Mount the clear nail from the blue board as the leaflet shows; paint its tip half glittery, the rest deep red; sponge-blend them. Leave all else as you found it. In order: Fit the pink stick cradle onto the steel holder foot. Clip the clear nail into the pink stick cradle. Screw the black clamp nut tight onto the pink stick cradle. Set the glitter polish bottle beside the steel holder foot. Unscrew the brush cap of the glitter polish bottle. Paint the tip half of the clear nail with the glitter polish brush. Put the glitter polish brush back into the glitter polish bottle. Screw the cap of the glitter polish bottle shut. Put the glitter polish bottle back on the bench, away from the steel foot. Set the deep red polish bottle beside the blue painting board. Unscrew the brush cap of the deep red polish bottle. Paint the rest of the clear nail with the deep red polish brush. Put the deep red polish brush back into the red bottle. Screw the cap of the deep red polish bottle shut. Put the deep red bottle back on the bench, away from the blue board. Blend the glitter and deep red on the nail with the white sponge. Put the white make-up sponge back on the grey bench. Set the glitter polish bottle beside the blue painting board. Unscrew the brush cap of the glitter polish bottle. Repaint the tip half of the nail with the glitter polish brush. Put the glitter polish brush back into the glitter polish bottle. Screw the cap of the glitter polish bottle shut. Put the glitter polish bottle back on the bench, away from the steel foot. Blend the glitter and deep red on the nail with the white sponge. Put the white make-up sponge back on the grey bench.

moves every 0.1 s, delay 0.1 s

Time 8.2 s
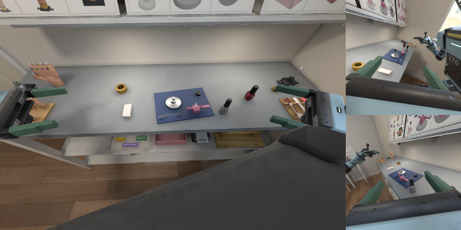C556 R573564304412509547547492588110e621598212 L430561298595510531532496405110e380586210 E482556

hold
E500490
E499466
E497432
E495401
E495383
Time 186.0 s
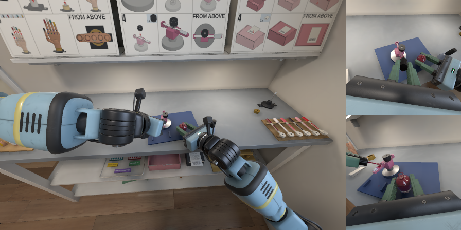C543 R509601339445530578582500558034e588616245 L487587329532567567590500457019e395534282 E499543

L499502497e501499500
L500502494e501497500
L501502492
L501501493
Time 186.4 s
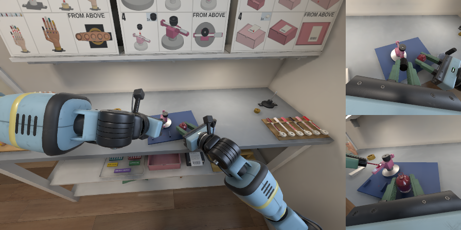C543 R509600339445530578582500558034e588616246 L487586327532566568590500457019e394534282 E499543

L500498498
L498496502
L497497507
L497501509
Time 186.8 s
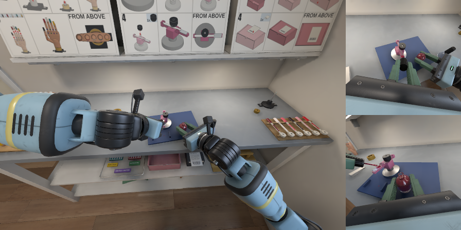C543 R509600339445530578582500558034e588616246 L487586327532567567590500457019e394533282 E499543

L498503507
L499503502
L501502497
L501502494
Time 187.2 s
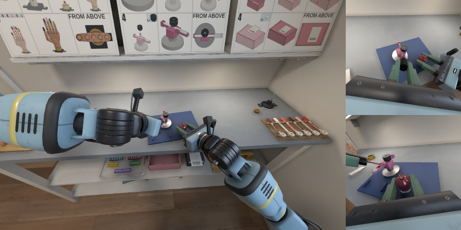C543 R509600339445530578582500558034e588616245 L486586329532567567590500457019e394534281 E499543

L501502492
L501501493
L499499497
L497498502
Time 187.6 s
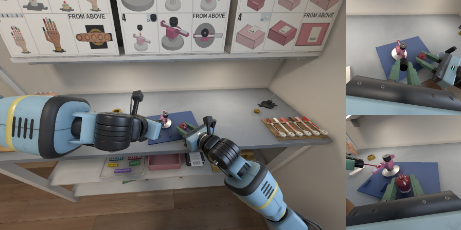C543 R509601339445530578582500558034e589616246 L486587326532566568591500458019e394535282 E499543

L496499507e498495498
L497502509
L499503507
L501504502
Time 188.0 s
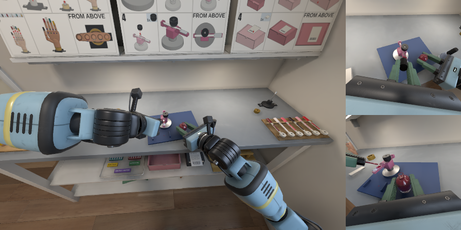C543 R509600339445530578582500558034e588616246 L485586329532567567590500457019e393533281 E499543

L502502497
L502502495
L502501493
L502501492
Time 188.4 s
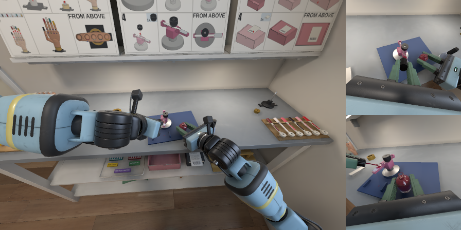C543 R509600339445530578582500558034e589616246 L485587327531566568591500458019e393534281 E499543

L501498493
L501494495498501501500
L506491501492500504500
L514492506485500507500
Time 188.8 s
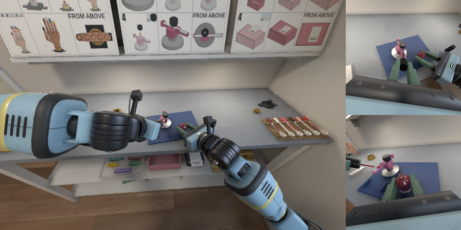C543 R509600339445530578582500558034e589616246 L486585325531569566590500457019e393533281 E499543

L522492510478499510500e537483516
L527492512473499512500e551489520
L529493510472500512500
L528495508476500510500
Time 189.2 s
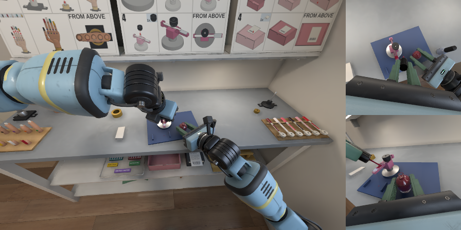C543 R509600339445530578582500558034e588616246 L496581330518590539591500458019e408526287 E499543

L527497509479500509500
L525499510481500509500
L524500509482500508500
L520500507485499506500e553503499
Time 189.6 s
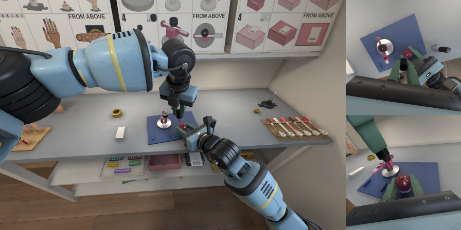C543 R509601339445530578582500558034e588616246 L506580333506599513591501458019e433526292 E499543

L511501504492499503500e531500498
L502500503
hold
L500500501500500500500
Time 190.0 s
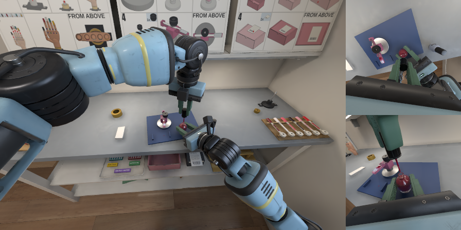C543 R509600339445530578582500558034e588616246 L511579335500600500591500458019e447526292 E499543

hold
hold
hold
hold
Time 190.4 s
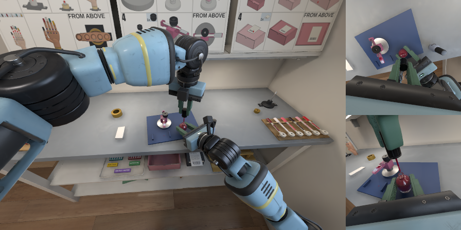C543 R509600339445530578582500558034e588616246 L511579335500600499591500458019e448526292 E499543

hold
hold
hold
hold
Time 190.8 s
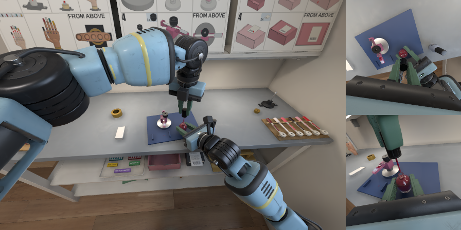C543 R509600339445530578582500558034e588616246 L511580335500600500591500458019e448526292 E499543

hold
hold
hold
hold
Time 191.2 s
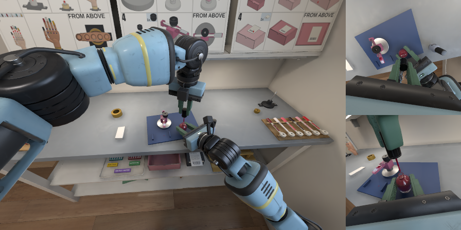C543 R509600339445530578582500558034e588616246 L511580335500600500591500458019e448526292 E499543

hold
hold
hold
hold
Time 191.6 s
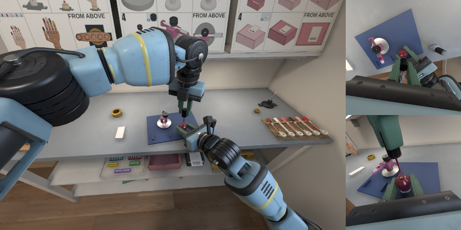C543 R509600339445530578582500558034e588616246 L511580335500600500591500458019e448526292 E499543

hold
hold
hold
hold
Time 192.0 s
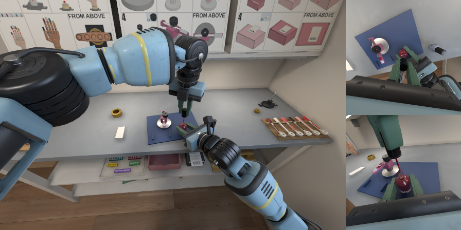C543 R509600339445530578582500558034e588616246 L511580335500600500591500458019e448526292 E499543

hold
hold
hold
hold
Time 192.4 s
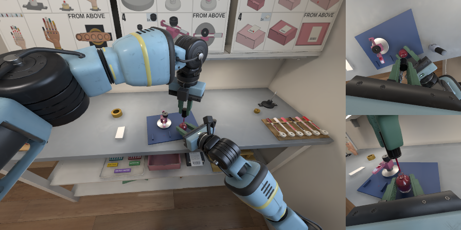C543 R509600339445530578582500558034e588616246 L511580335500600500591500458019e448526292 E499543

hold
hold
hold
hold
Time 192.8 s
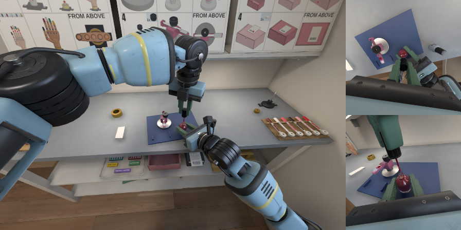C543 R509600339445530578582500558034e588616246 L511580335500600500591500458019e448526292 E499543

hold
hold
hold
hold
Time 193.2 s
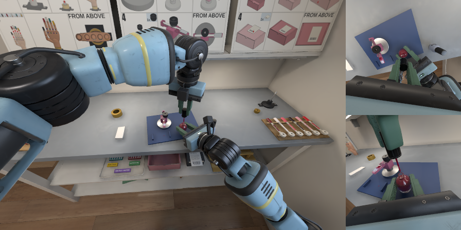C543 R509600339445530578582500558034e588616246 L511580335500600500591500458019e448526292 E499543

hold
hold
hold
hold
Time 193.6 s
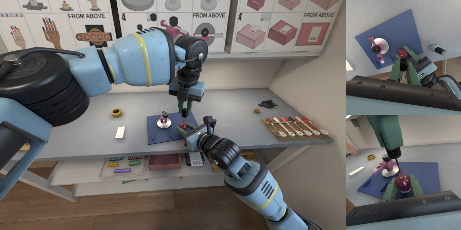C543 R509600339445530578582500558034e588616246 L511580335500600500591500458019e448526292 E499543

hold
hold
hold
hold
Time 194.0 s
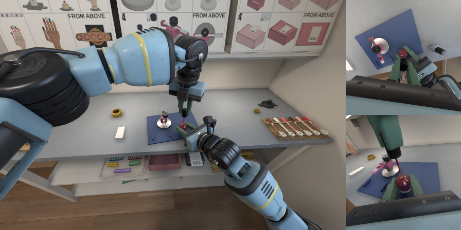C543 R509600339445530578582500558034e588616246 L511580335500600500591500458019e448526292 E499543

hold
hold
hold
hold
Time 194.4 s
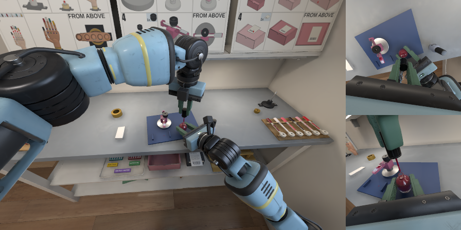C543 R509600339445530578582500558034e588616246 L511580335500600500591500458019e448526292 E499543

hold
hold
hold
hold
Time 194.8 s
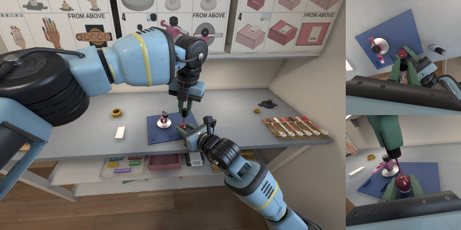C543 R509600339445530578582500558034e588616246 L511580335500600500591500458019e448526292 E499543

hold
hold
hold
hold
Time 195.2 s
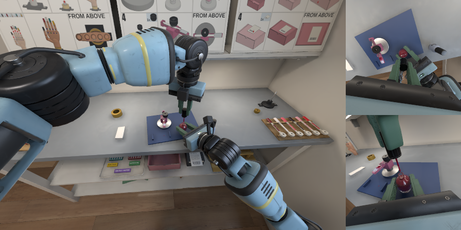C543 R509600339445530578582500558034e588616246 L511580335500600500591500458019e448526292 E499543

hold
hold
hold
hold
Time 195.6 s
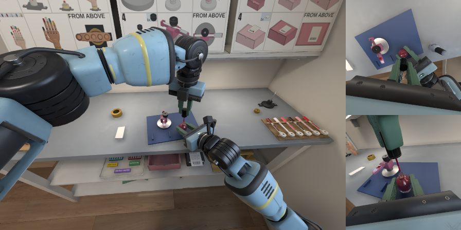C543 R509600339445530578582500558034e588616246 L511580335500600500591500458019e448526292 E499543

hold
hold
hold
hold
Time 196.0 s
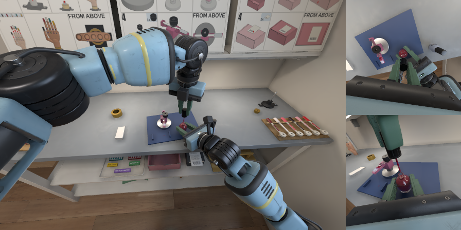C543 R509600339445530578582500558034e588616246 L511580335500600500591500458019e448526292 E499543

hold
hold
hold
L499503501
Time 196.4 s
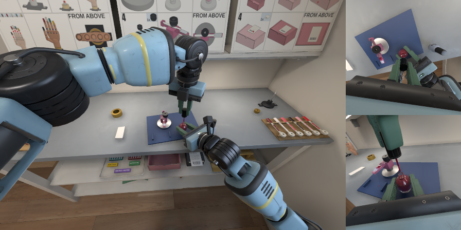C543 R509600339445530578582500558034e588616246 L511580335500600500591500458019e448526292 E499543

L499507501
L499515500
L500522500
L500522501
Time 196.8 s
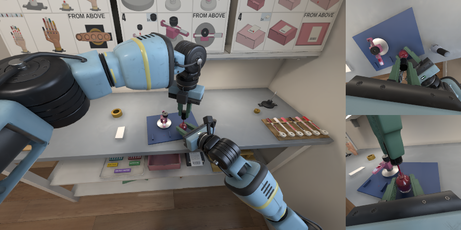C543 R509600339445530578582500558034e588616246 L511584335500600499591500458019e447528292 E499543

L500516501
L500508500
hold
L500498501
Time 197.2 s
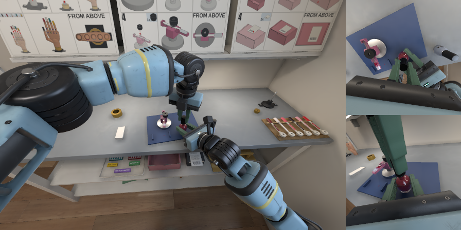C543 R509600339445530578582500558034e588616246 L511590335500600499591500458019e447531293 E499543

L500495501
L500492500
L500490500
L500489500
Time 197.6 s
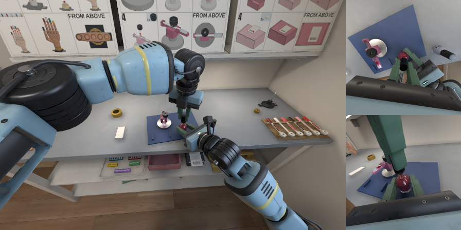C543 R509600339445530578582500558034e588616246 L511587335500600500591500458019e447530293 E499543

L500489500
L500491501
L500494501
hold
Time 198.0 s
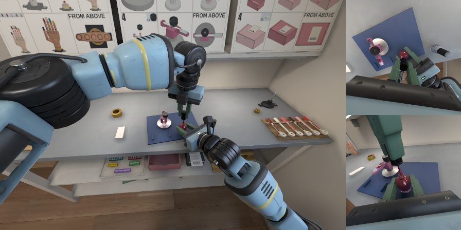C543 R509600339445530578582500558034e588616246 L511583335500600500591500458019e447528292 E499543

hold
hold
hold
L500495500
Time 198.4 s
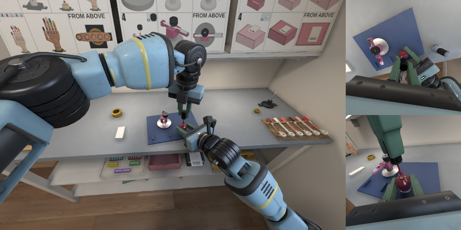C543 R509600339445530578582500558034e588616246 L511582335500600500591500458019e447528292 E499543

L499490500501500500500
L494491496507500497500
L487496492513501494500
L481499488516501492500
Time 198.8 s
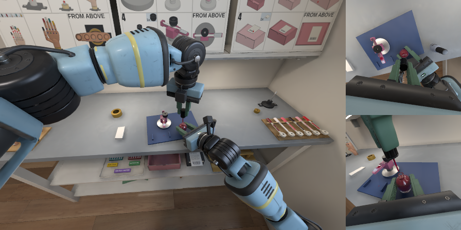C543 R509600338445530578582500558034e588616246 L509579333502600507591501458019e443526292 E499543

L480501486517501492500
L480501486518501491500
L480502485519501491500
L477505484521501490500e454498486
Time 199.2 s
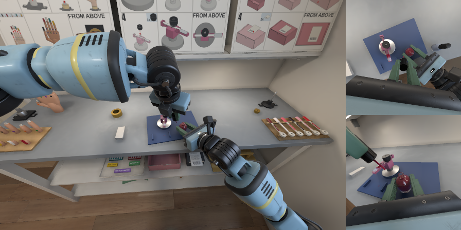C543 R509600339445530578582500558034e588616246 L500580327515594532590500457019e421522290 E499543

L476507483523501489500e455498483
L476508482522502489500e458506483
L480508485519502491500e465516487
L485507489515501493500e474519491
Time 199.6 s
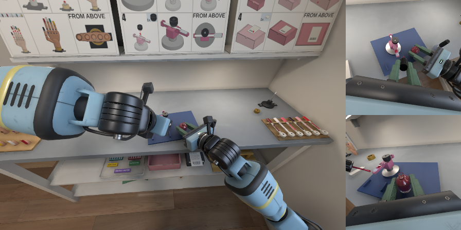C543 R509600339445530578582500558034e589616246 L490583320530575559589500455019e401522283 E499543

L492504495509500496500e486511495
Le497504499
hold
hold
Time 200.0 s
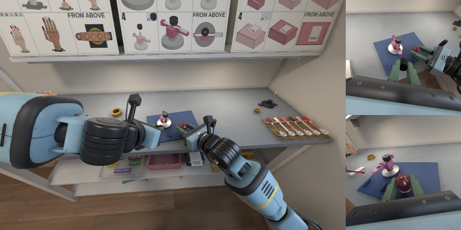C543 R509600339445530578582500558034e589616246 L487584317534567566589500454019e394527280 E499543

hold
hold
L500500500
hold
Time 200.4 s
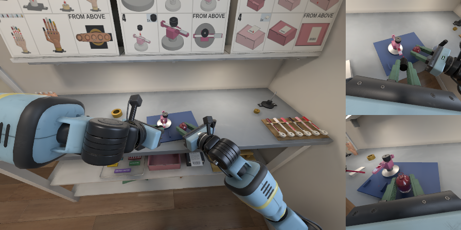C543 R509601339445530578582500558034e588616245 L487585318534567566589500455019e394528281 E499543

hold
hold
hold
hold
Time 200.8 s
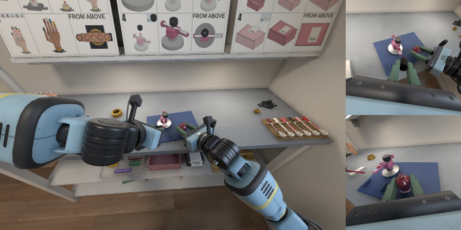C543 R509601339445530578582500558034e588616245 L487585317534567566589500454019e394528281 E499543

hold
hold
hold
hold
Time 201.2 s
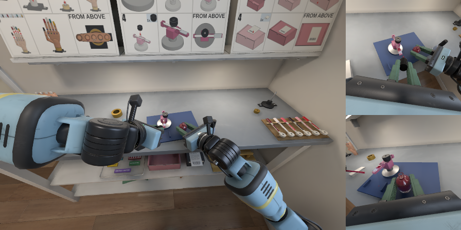C543 R509601339445530578582500558034e588616245 L487585317534567566589500454019e394528281 E499543

hold
hold
hold
hold
